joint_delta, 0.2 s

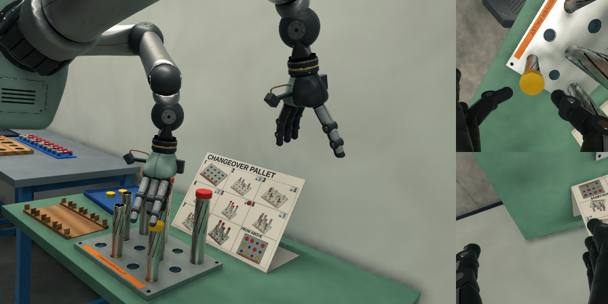R joints 144 64 -133 105 -74 10 37, 563 -426 425, 35 0 -94, 1 100 0, 126, tips 0 -75 145, 23 74 147, 0 74 147, -23 74 147. L joints 101 -18 -110 94 -66 10 66, 352 -160 203, -1 1 -100, 71 70 0, 47, tips 0 33 144, 23 -88 140, 0 -31 146, -23 -88 140. Torso joints 874. Base. Camera -34 -964 524, 57 80 -18, 82 -56 12

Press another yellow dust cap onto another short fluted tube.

R499500500501501499501500i500500500m500500500 L537528539534475528532504t500502501i500490493m500498501r500488491 T501 B500500500
